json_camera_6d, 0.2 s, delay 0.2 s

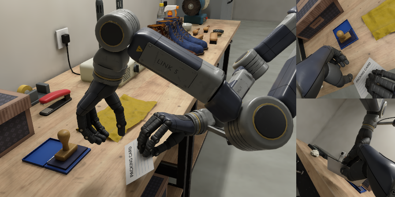R -2 125 650, -71 68 -18, -45 -64 -63, 0, tips 16 39 124, 22 53 125, 4 51 125, -13 48 122, -28 49 110. L -81 76 625, 34 89 32, 90 -20 -40, 28, tips 15 -25 124, 21 -68 125, 4 -68 125, -13 -69 122, -27 -71 110. Camera 466, 0 -90 -43
{"right": {"position": [-0.002, 0.125, 0.650], "rotation": [0.541, 0.363, -0.758, -0.447, -0.639, -0.626], "gripper": 0.000, "thumb": [0.016, 0.039, 0.124], "index": [0.022, 0.053, 0.125], "middle": [0.004, 0.051, 0.125], "ring": [-0.013, 0.048, 0.122], "little": [-0.028, 0.049, 0.110]}, "left": {"position": [-0.081, 0.076, 0.625], "rotation": [0.292, -0.416, 0.861, 0.896, -0.197, -0.399], "gripper": 0.028, "thumb": [0.015, -0.025, 0.124], "index": [0.021, -0.068, 0.125], "middle": [0.004, -0.068, 0.125], "ring": [-0.013, -0.069, 0.122], "little": [-0.027, -0.071, 0.110]}}

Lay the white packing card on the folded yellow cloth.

{"right": {"position": [-0.021, 0.075, 0.708], "rotation": [0.427, 0.368, -0.826, -0.467, -0.692, -0.550], "gripper": 0.000, "thumb": [0.017, 0.052, 0.119], "index": [0.020, 0.044, 0.122], "middle": [0.004, 0.049, 0.123], "ring": [-0.012, 0.046, 0.121], "little": [-0.028, 0.049, 0.110]}, "left": {"position": [-0.081, 0.075, 0.625], "rotation": [0.292, -0.416, 0.861, 0.896, -0.197, -0.399], "gripper": 0.028, "thumb": [0.015, -0.025, 0.124], "index": [0.021, -0.068, 0.125], "middle": [0.004, -0.068, 0.125], "ring": [-0.013, -0.069, 0.122], "little": [-0.027, -0.071, 0.110]}}
